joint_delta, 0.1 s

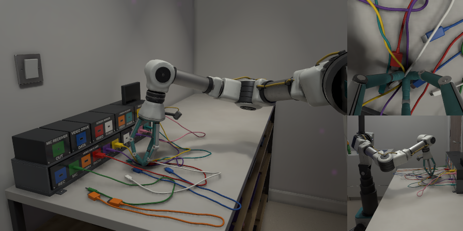R joints 73 48 -55 96 -108 95 128, 615 -195 21, 18 11 -98, -3 99 11, 0, tips 0 -8 200, 4 4 200, -2 3 197. Torso joints 245. Base. Camera 199 548 393, 37 -89 -25, -93 -38 -1

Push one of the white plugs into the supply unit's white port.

R547477483498479561513514t500516493i480488490m511491494 B500500500
